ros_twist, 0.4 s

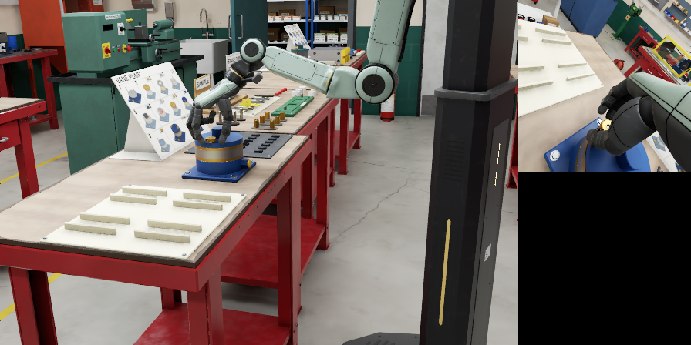R 520 228 115, 2 5 -100, 65 75 5, 36, tips 29 30 148, 31 85 150, 8 84 150, -13 49 79. Base. Camera -506 1352 490, 58 -76 -30, -80 -60 -2

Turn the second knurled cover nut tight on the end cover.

twist: {linear: {x: -0.010, y: 0.010, z: 0.004}, angular: {x: 0.00, y: 0.00, z: -0.11}}
gripper: {position: 0.041}
thumb: {thumb_x: -0.007, thumb_y: -0.005, thumb_z: 0.000}
index: {index_x: 0.000, index_y: 0.000, index_z: 0.000}
middle: {middle_x: 0.000, middle_y: 0.000, middle_z: 0.000}
ring: {ring_x: 0.000, ring_y: 0.000, ring_z: 0.000}
cmd_vel: {linear: {x: 0.000, y: 0.000}, angular: {z: 0.000}}
